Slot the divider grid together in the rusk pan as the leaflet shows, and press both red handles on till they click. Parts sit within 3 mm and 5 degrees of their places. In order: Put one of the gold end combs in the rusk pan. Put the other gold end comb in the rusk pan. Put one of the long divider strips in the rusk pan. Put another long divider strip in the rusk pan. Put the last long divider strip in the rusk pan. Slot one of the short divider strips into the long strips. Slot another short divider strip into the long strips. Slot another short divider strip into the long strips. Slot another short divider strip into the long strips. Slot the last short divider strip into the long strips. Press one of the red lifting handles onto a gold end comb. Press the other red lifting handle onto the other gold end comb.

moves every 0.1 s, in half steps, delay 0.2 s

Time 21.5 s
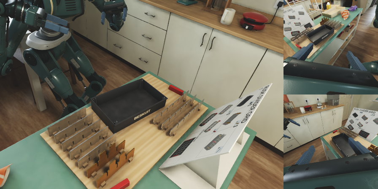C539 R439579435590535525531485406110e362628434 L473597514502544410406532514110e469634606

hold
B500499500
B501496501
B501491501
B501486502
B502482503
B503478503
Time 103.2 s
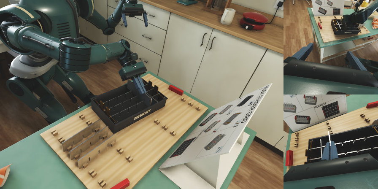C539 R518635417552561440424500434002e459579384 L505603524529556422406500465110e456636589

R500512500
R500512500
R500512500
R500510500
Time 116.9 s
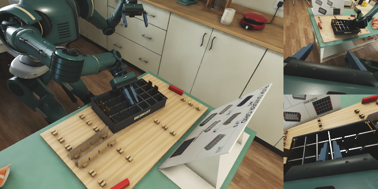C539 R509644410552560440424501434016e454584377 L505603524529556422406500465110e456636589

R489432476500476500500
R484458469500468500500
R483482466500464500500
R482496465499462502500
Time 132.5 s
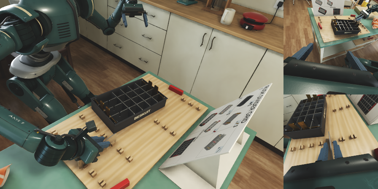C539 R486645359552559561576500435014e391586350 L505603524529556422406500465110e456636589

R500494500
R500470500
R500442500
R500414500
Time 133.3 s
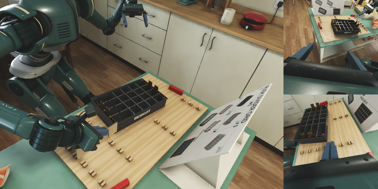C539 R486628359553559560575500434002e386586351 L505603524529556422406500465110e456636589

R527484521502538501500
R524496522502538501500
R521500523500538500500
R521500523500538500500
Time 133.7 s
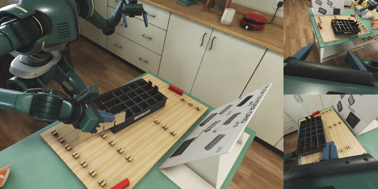C539 R491619364566559546556500417002e380587352 L505603524529556422406500465110e456636589

R520500522500538500500
R517502522500538500500
R515502526500538500500
R513500525500538500500
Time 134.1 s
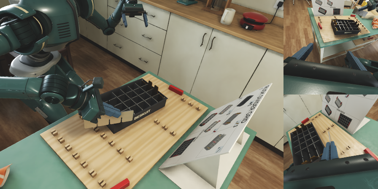C539 R496619369577559525531500405002e378588352 L505603524529556422406500465110e456636589

R510500525500538500500
R507500526500540500500
R505500526500540500500
R502500527501538498500
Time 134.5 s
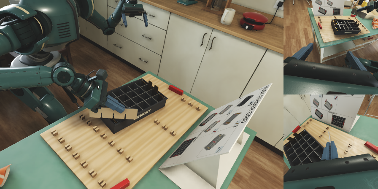C539 R498619375580559502503500400002e382586352 L505603524529556422406500465110e456636589

R499500528501538498500e560474498
R496498528500540500500e575468500
R493498531500540500500e581470503
R492502532502538501500e589470513
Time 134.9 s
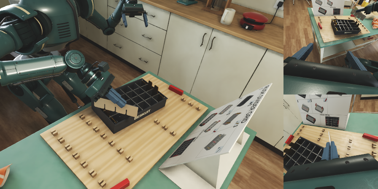C539 R499619381578559479474500403002e393583350 L505603524529556422406500465110e456636589

R489502533500538500500
R488502535500538500500
R486506534500538500500
R485520531500536500500
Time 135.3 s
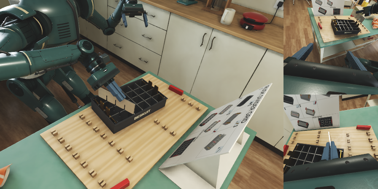C539 R497619388569559457447500415002e412576353 L505603524529556422406500465110e456636589

R488536528500532500500
R491546518500520500500
R496544507
R500528500
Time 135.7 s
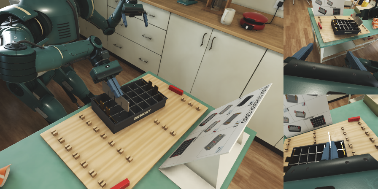C539 R494622394557558442429500430002e432575361 L505603524529556422406500465110e456636589

R500510500
hold
hold
R500500500
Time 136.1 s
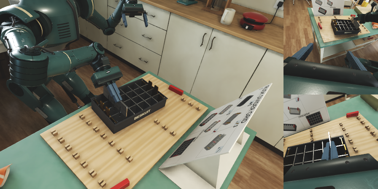C539 R493630395554558439425500434002e436578362 L505603524529556422406500465110e456636589

R500502500502500501500
R500506500
R500510500
R500512500
R500512500
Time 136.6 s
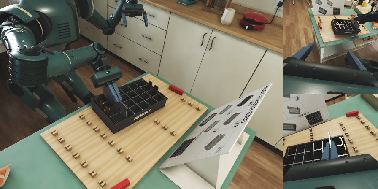C539 R493630395553559439425500434002e435578362 L505603524529556422406500465110e456636589

R500510500
R500510500e503498502
R500510500
R500510500
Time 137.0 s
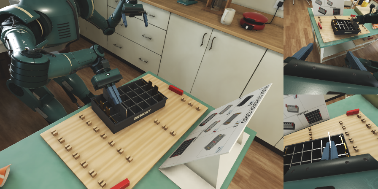C539 R493633395553559439425500434002e436579362 L505603524529556422406500465110e456636589

R500512500
R500512500
R500512500
R500510500
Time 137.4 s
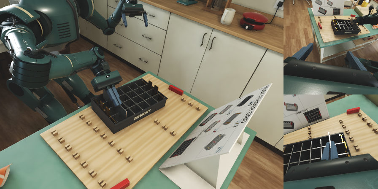C539 R493635396553559439425500434002e437580363 L505603524529556422406500465110e456636589

R500510500
R500512500
R500512500
R500512500
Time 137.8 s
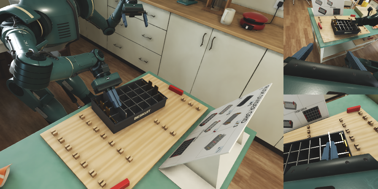C539 R493638396553559439425500434002e437581363 L505603524529556422406500465110e456636589

R500512500
R500510500
R500510500
R500512500
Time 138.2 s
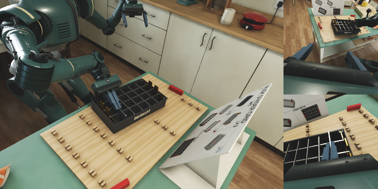C539 R493641396553559439425500434002e438583363 L505603524529556422406500465110e456636589

R500512500
R500510500
R499510502
hold
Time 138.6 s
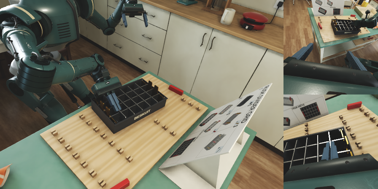C539 R493643396553559439425501434002e438584363 L505603524529556422406500465110e456636589

hold
R500502500500500500514
hold
hold
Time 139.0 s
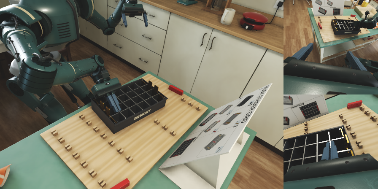C539 R493644396553559439425501434002e439585363 L505603524529556422406500465110e456636589

hold
R500498500
R500476500
R500446500500500500518e490470496
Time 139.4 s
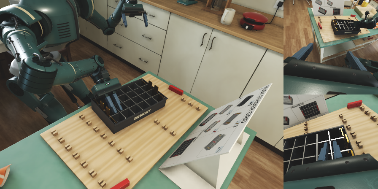C539 R493644396553559439425500434016e439585364 L505603524529556422406500465110e456636589

R514428511e502456504
R535428527500496500500
R557448545500494500500
R573472557500494500500
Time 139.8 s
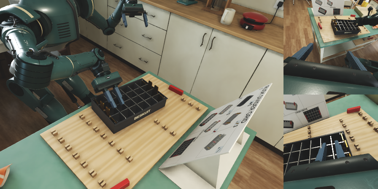C539 R494635397553559439425501434031e438579363 L505603524529556422406500465110e456636589

R581488562500492500500
R580498564500492500500
R582502565500492500500e557500564
R582504565499492497500e554500569
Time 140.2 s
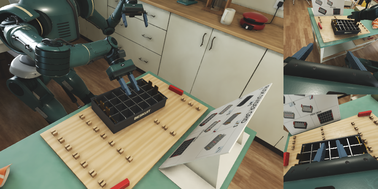C539 R509627408556559442428500431034e449576373 L505603524529556422406500465110e456636589

R580504564499492497500
R583504563500490500500
R583504563500490500500
R582504565499490497500
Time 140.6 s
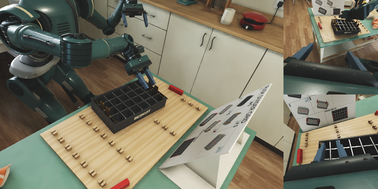C539 R527627423559558445432500427034e461576388 L505603524529556422406500465110e456636589

R582504565499492497500
R583506563501492498500
R581514562501490498500
R578524560498490499500
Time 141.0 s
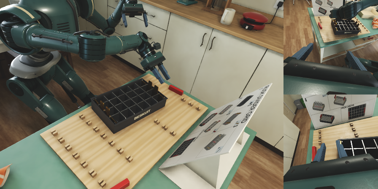C539 R542628435562558448436500423034e469580404 L505603524529556422406500465110e456636589

R564540549498492499500
R543558534
R523562516
R508554505499498497500
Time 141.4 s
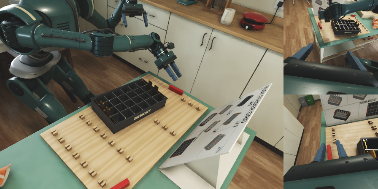C539 R561633450565558452441500419034e473586424 L505603524529556422406500465110e456636589

R503534499
R501514498
hold
hold
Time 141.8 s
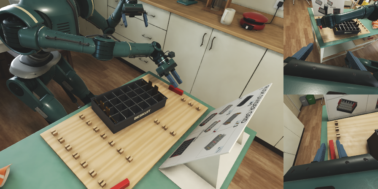C539 R564644452566557452442500419034e473594430 L505603524529556422406500465110e456636589

R500518500
R500536500500498500494
R500540500
R501530498
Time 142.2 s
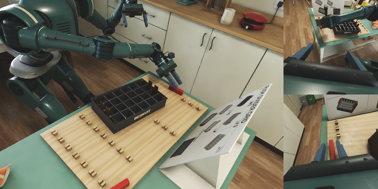C539 R564646452567557453442500419034e473595430 L505603524529556422406500465110e456636589

R498518499
hold
R500500500
R500500500500500500472
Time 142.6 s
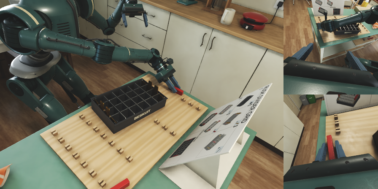C539 R564653452567557453442500418028e472599432 L505603524529556422406500465110e456636589

hold
hold
hold
R500496500
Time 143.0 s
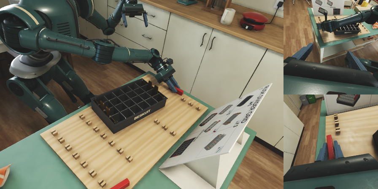C539 R564653452567557453443500418017e472599432 L505603524529556422406500465110e456636589

R502474501
R502448501
R500426500
R497414498
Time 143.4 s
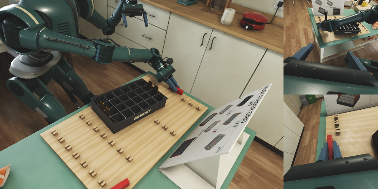C539 R564651452567557453443500418015e472597431 L505603524529556422406500465110e456636589

R485410493500504500500
R472418485500506500500
R447442472500512500500e494450449
R424468460500516500500
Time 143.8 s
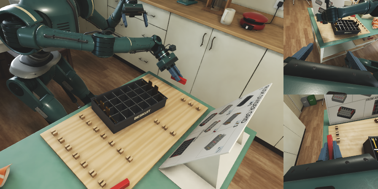C539 R563633452567557452442500419015e473587426 L505603524529556422406500465110e456636589

R414488456499518502500
R413500455499520502500
R418510458500520500500
R429520463502516501500
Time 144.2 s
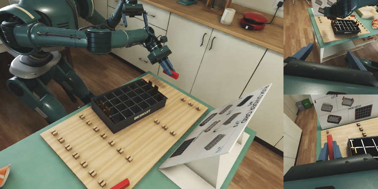C539 R548624444562557446434501425015e471578413 L505603524529556422406500465110e456636589

R450528474501512503500
R470530484499508502500
R486522492
hold
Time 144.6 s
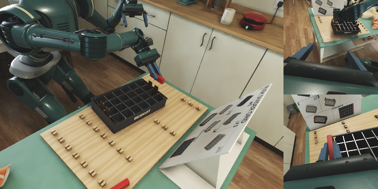C539 R533627436555558440426501433015e469579404 L505603524529556422406500465110e456636589

hold
hold
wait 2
R499504502
R498510503
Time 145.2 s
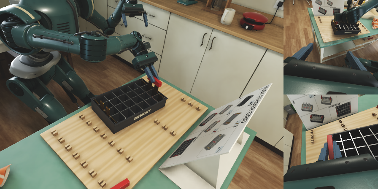C539 R531630435554557439425500434015e469580403 L505603524529556422406500465110e456636589

R498512503
R500510500500502500500
R500510500
R500512500
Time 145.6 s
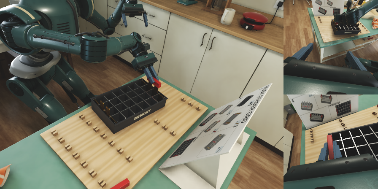C539 R531632436554557439425500434015e469581404 L505603524529556422406500465110e456636589

R502512501
R502510501
R500510500
R500512500
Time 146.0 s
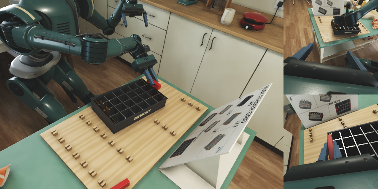C539 R531634435554557438424500435015e469583404 L505603524529556422406500465110e456636589

R500512500
R500516500
R500522500
R500526500
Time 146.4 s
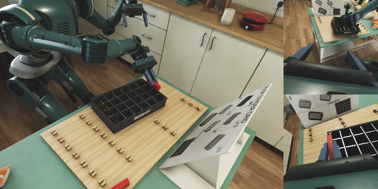C539 R531635436554557438424500435015e469583404 L505603524529556422406500465110e456636589

R500530500
R500534500
R500538500
R503504499501498503500
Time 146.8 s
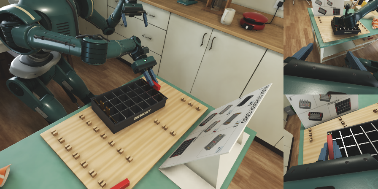C539 R531635435554556438424501435015e470584405 L505603524529556422406500465110e456636589

hold
hold
hold
R502504501
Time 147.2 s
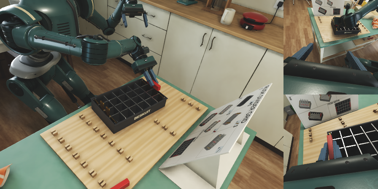C539 R531635435554556437424500435015e470584405 L505603524529556422406500465110e456636589

hold
R500500500500500500500
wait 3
R500500500500500500514
hold
hold
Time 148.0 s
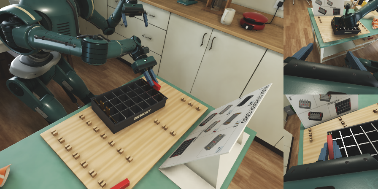C539 R531635435554556437424500435015e470584405 L505603524529556422406500465110e456636589

hold
R500492500
R500464500502498501500e494458494
R497440489503494502505e487436480
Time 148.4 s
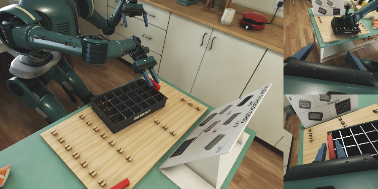C539 R531635435554556437424500435029e470584405 L505603524529556422406500465110e456636589

R491440457502484504500e470448442
R486454428501474506500e448462402
R484476412500468507500e431474387
R482492408500464507500e419486388
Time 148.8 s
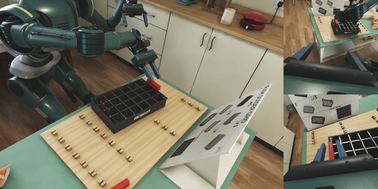C539 R530625432557558442428500430034e466574398 L505603525529556422406500465110e456636589

R479502409500464507500e407496392
R477506408501466506500e397506401
R479506409501466506500e391510414
R478506406500466507500e387514425
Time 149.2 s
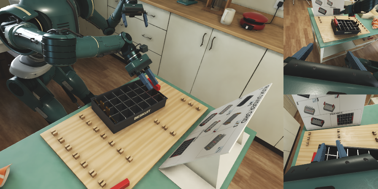C539 R526622412567562458449497414034e449570374 L505603524529556422406500465110e456636589

R477506408500466507500e387518439
R477508408502464508500e390520453
R477506408502464508500e401520467
R476504410500464507500e415518478
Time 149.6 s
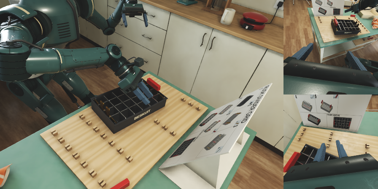C539 R521624392572565477473496404034e424573357 L505603524529556422406500465110e456636589

R475506411500464507500e427516485
R476506414501466506500
R477506412501466506500
R476506414500466507500
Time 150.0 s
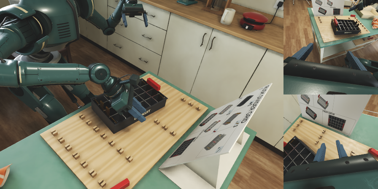C539 R516625372572570498500496400034e405577352 L505603524529556422406500465110e456636589

R474506413500464507500
R472506412500462507500
R473508410500462507500
R474512413500464504500
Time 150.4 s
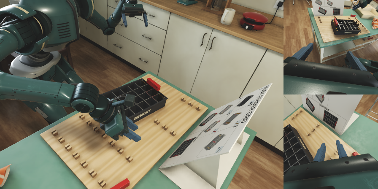C539 R511626352566573516525498403034e400581351 L505603524529556422406500465110e456636589

R477518424500470504500
R478524432500474504500
R484532443500478504500
R489554460499484502500
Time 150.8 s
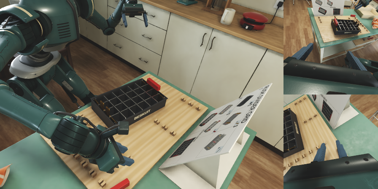C539 R505629333557576533550500413034e408582352 L505603524529556422406500465110e456636589

R493570477499492502500
R496564488
R498544496
R500522500
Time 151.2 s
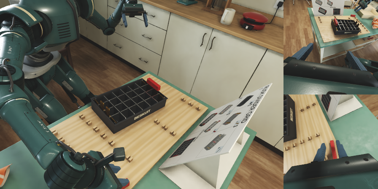C539 R503638325551576540560502420034e422588355 L505603524529556422406500465110e456636589

hold
R500500500
hold
hold
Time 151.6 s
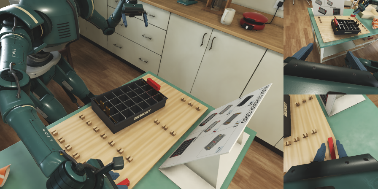C539 R503646324550577540560502420034e423591356 L505603524529556422406500465110e456636589

R499516497498500499500
R498532499498500499494
R498536499
R498528499
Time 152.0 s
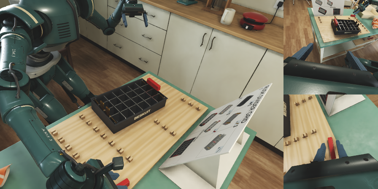C539 R502647324551577539560501420034e423592356 L505603524529556422406500465110e456636589

R498516499498500499500
hold
hold
R500500500500500500472
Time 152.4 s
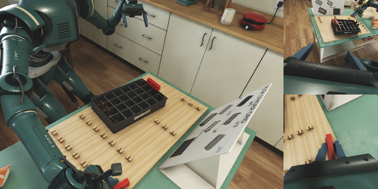C539 R502653324551577539560501420028e424595356 L505603524529556422406500465110e456636589

hold
hold
hold
hold
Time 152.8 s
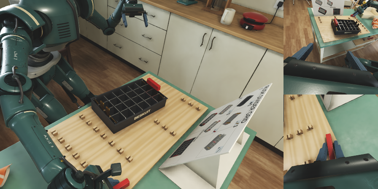C539 R502653324551577539560500420019e424595356 L505603524529556422406500465110e456636589

hold
R500496500
R500472500
R499444502e483462489
R499420502
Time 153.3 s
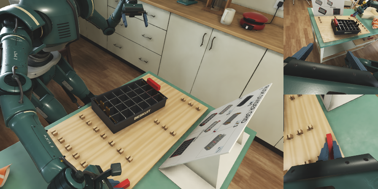C539 R502653324551577539560500420015e424595356 L505603524529556422406500465110e456636589

R501406503502502501500
R498408515502510501500
R492420532500520500500
R486448545500528500500
